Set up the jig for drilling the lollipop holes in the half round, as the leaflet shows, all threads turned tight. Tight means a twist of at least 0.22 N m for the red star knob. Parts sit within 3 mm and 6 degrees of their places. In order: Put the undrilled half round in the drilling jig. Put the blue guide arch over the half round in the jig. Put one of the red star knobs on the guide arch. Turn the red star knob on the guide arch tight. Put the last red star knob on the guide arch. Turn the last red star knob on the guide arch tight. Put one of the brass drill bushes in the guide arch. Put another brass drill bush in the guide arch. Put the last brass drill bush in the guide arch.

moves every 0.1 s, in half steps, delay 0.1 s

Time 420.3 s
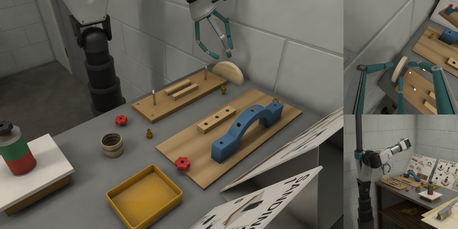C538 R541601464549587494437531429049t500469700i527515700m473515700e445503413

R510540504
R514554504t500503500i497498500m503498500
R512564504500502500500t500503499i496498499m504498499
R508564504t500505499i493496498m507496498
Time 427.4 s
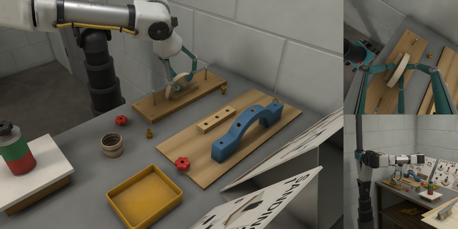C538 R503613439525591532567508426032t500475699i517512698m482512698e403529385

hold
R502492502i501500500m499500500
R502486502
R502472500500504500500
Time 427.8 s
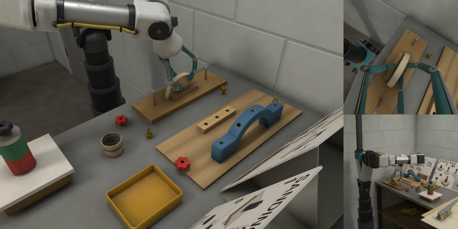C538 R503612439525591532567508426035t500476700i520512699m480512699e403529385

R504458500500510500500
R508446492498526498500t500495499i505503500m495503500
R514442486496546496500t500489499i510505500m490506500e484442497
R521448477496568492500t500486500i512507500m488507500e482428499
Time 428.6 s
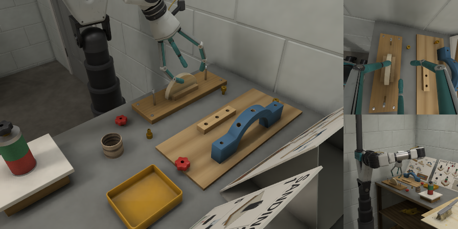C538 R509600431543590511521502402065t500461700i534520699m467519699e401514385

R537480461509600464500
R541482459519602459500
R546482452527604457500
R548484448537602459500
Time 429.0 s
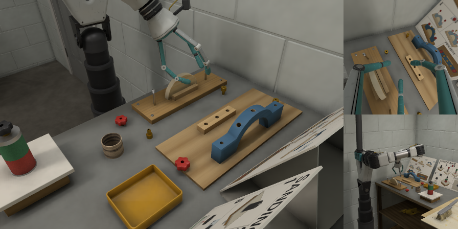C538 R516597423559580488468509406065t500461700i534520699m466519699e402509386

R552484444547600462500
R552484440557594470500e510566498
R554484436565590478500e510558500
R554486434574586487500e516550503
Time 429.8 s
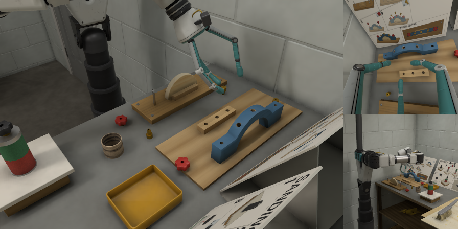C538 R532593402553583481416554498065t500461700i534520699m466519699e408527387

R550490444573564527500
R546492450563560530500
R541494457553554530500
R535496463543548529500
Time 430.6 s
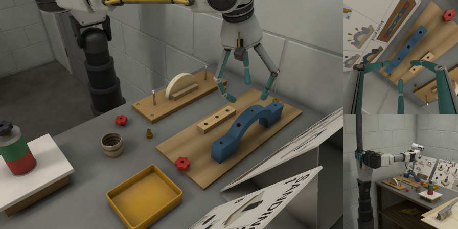C538 R543592389524596514428508568065t500461700i534520699m466519699e438529402

R512498488508520510500
R506498494506512508500
R502498498502506504500
hold
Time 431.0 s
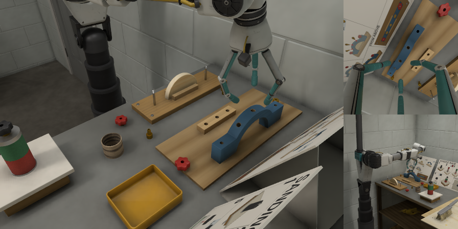C538 R544592387520596517435500576065t500461700i534520699m466519699e448527412

hold
hold
hold
R498508504
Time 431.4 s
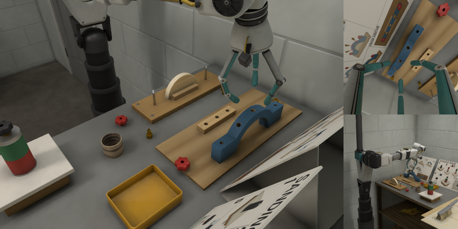C538 R544592387520596517435500576065t500461700i534520699m466519699e449527413

R498518504
R496536506498502500500
R496548506t500503500i498499500m502499500
R496556506i497498500m503498500
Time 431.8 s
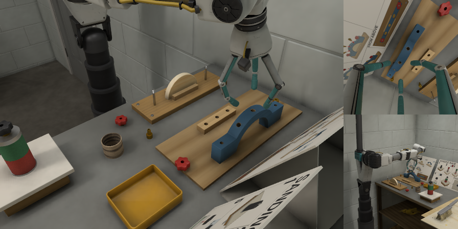C538 R544596387520597517436500577065t500461700i534520699m466519699e449528413

R498556504t500505499i494496499m506497499
R498546506t500502499i497498499m503498499
R500532504t500498500i502501500m498501500
Rt500495501i505503501m495503501
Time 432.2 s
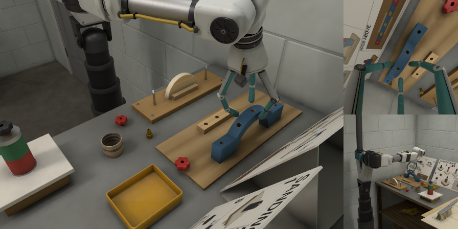C538 R544604387520597516436500577055t500465699i529517698m471517698e448533412

hold
hold
Rt500503500i498499500m502499500
Rt500509500i492496500m507496500
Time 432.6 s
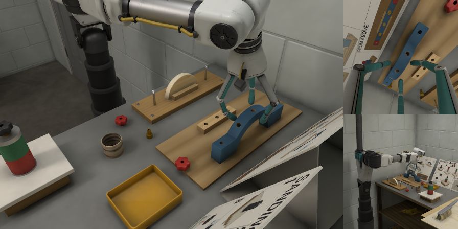C538 R544606387520597516436500577065t500461700i533519699m467519699e448534412

Rt500512500i490494500m510494500
Rt500512500i490494500m510494500
Rt500512500i490494500m510494500
Rt500502499i498499499m502499499
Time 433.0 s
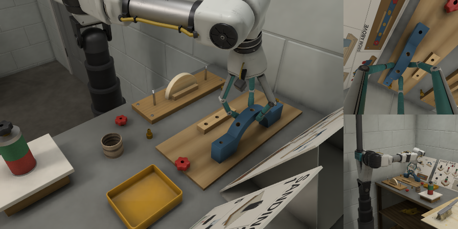C538 R544606387520597516436500577040t500473700i522513700m477514700e448534412

Rt500507497i494495497m507495497
Rt500512495i489491495m512490495
Rt500514496i488490496
Rt500516496i490489497m509489497
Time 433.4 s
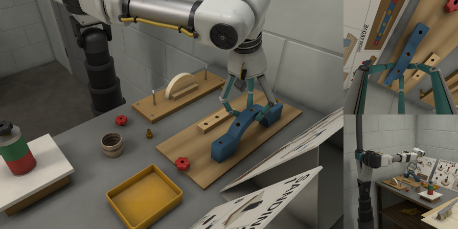C538 R544606387520597516436500577031t500474699i516512697m484512698e448534412

Ri494489498m506489498
Rt500515496m505489497
Ri496489497m504488497
hold
Rt500516496i497488497m503488497
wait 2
R496496506i498488498m502488498
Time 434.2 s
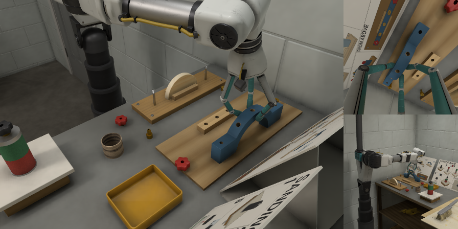C538 R544606387520597516436500577029t500473699i514511698m485511698e448534412

hold
Ri499488498m501488498
R498496504
hold
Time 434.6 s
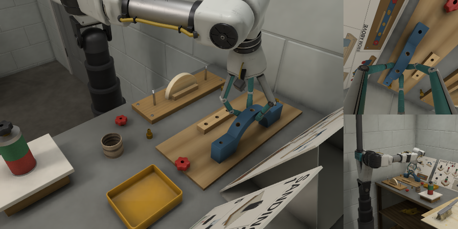C538 R544606387520597516436500577030t500473699i515510698m485511698e447534412

hold
hold
R498488506
R496478506
R492464512
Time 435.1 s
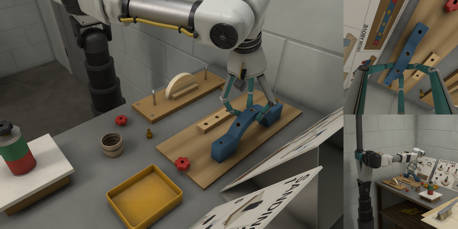C538 R544606387520597516436500577030t500473699i515510698m485511698e448534412

R485454521
R469446539
R456444558
R439446578
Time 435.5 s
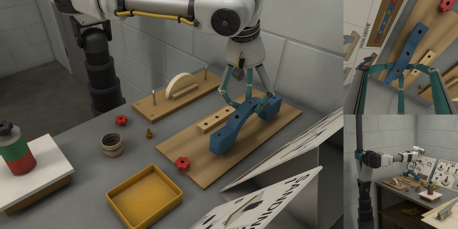C538 R543600389520597516436500577030t500473699i515510698m485511698e443532407

R425450593502500500500
R416456607
R410460615
R406466619502500502500
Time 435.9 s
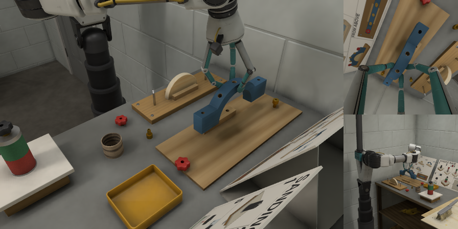C538 R532592402521597516436501577030t500473699i515510698m485511698e428531396

R404470621
R404476623502502504500
R406480623
R412486615
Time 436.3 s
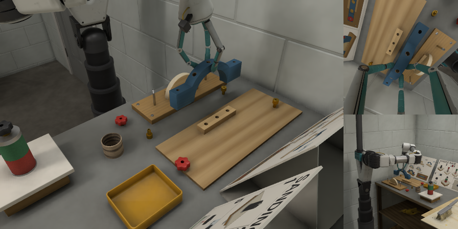C538 R517587421521597516437501577030t500473699i515510698m485511698e416530390

R420490605
R439494582
R456496558
R477498533
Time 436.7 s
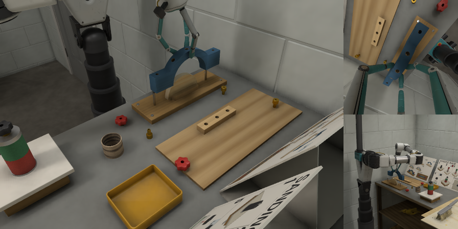C538 R504586438520597516437500578030t500473699i515510698m485511698e411529388

hold
R496498508
hold
hold
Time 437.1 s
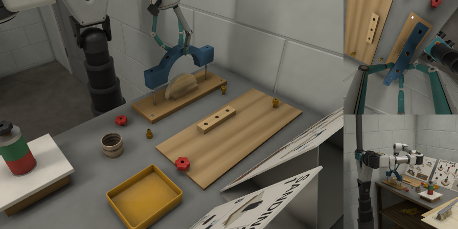C538 R501586441519597516437499578030t500473699i515510698m485511698e410529387

hold
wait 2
R504498502
Rt500518495i500488498m501488498
hold
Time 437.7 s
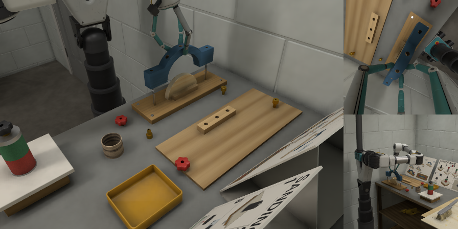C538 R501586441519597517437499578030t500473699i515510698m485511698e410529387

hold
R500498502
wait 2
R500504502
R500510504
R500518504502500500500
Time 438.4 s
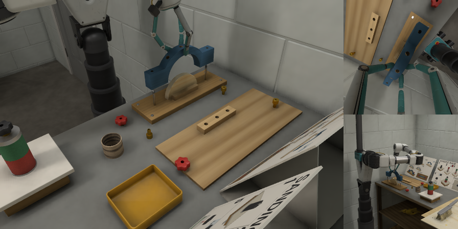C538 R501586441519597517437499578030t500473699i515510698m485511698e410529387

R500522504
R500522502
R500518502
hold
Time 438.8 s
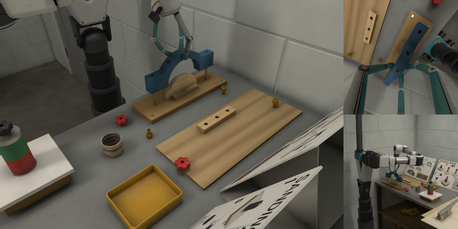C538 R501590441519597518437498578030t500473699i515510698m485511698e410532387

hold
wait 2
R500506504
R500518504
R500536504
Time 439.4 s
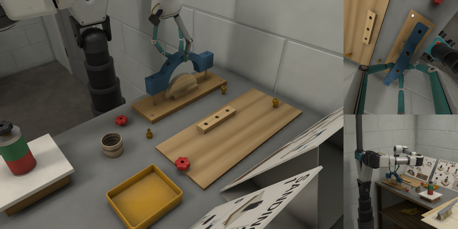C538 R501592441519597518437498578030t500473699i515510698m485511698e410533387

R500550502
R500554502
R500550502
R500538502
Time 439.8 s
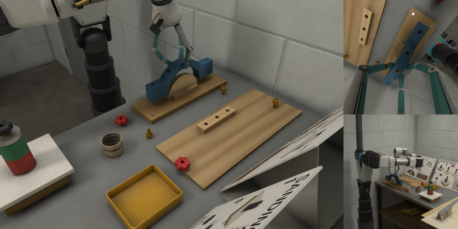C538 R501599441519597518437498578030t500473699i515510698m485511698e409536388

R500524502
hold
R500504504
hold
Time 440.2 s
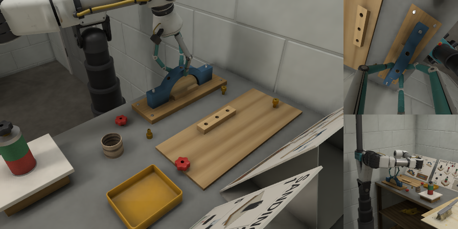C538 R501604441519597518437498578030t500473699i515510698m485511698e409539388

hold
Rt500509497i500494499m500494499
Rt500501500i500500501m500500501
Rt500499500i501500500m499500500
R502500502t500499500i502501500m498501500
Rt500498500i503501500m497501500
Rt500498500i503501500m497501500
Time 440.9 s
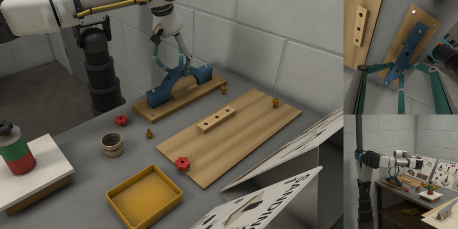C538 R501604441519597518437498578034t500470699i516512698m483512698e409539388

Rt500495500i510504501m490504501
Rt500497500
Rt500499500i507503501
Rt500501500
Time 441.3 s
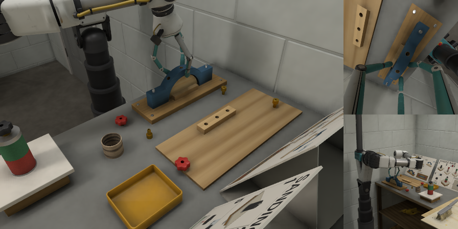C538 R501604441519597518437498578050t500466699i526515699m474516699e409539388

Rt500501500i502500500m499500500
Ri501500500
R500494502m499500500
R500488502
R496476500496496498500
R490464494492490496500
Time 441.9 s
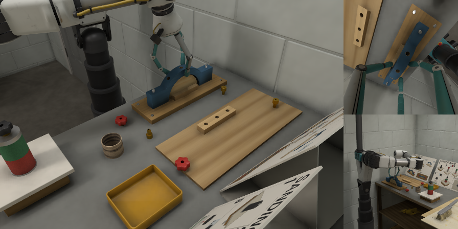C538 R501603441519597518437498578052t500467699i528516699m472516699e409539388

R473460485484474491500
R453464470471456485500
R432476454459434479500t500501500i499499500m501499500
R414492441449420478500t500506499i493496499m506496499
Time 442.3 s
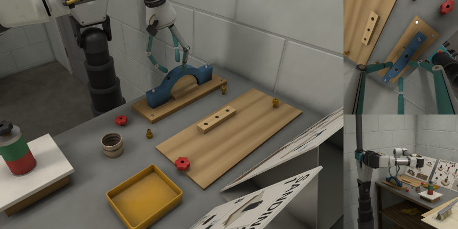C538 R497598438523597511426510567052t500467699i528516699m472516699e405535386

R406506433445410480500t500502500i499499500m501499500
R404518431446404488500t500503500i496498500m503498500
R405524429450400502500t500499501i502502501m498501501e382474488
R409530429458398513500
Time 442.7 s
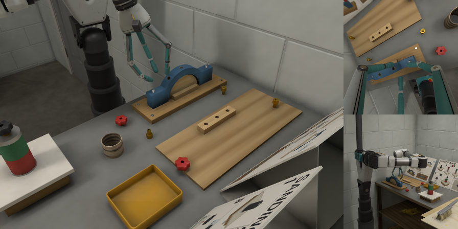C538 R483599426531595496407532519043t500471699i524513699m476514699e387531382

R413538427469396527500t500499500i502501500
R417544427479394539500
R426546431490398544500
R434548438498404544500
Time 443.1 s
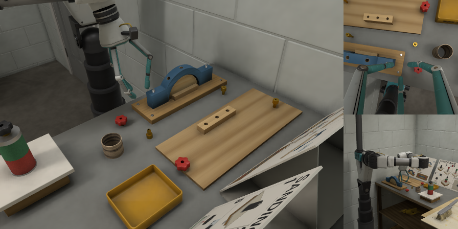C538 R468605414521598495410517460046t500470699i525515699m474515699e373528382

R446542452501418536500
R461534465503438528500
R475520481501460516500
hold
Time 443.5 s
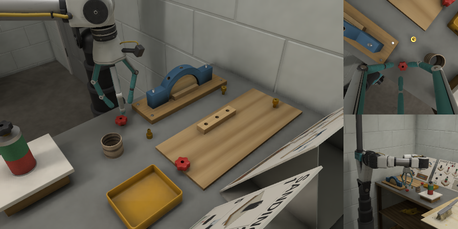C538 R458612406502600500433502426046t500470699i525515699m474515699e372529382

R496502498500492504500
hold
hold
hold
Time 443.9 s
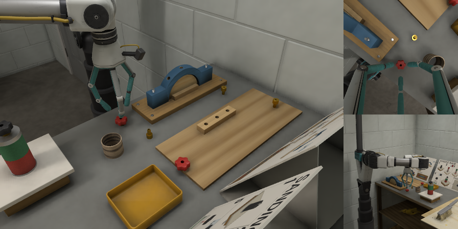C538 R457613405500600500438500422046t500470699i525515699m474515699e372529382

R502506504
R502514504
R502528502
R500538502498500500500t500502500i498499500m502499500
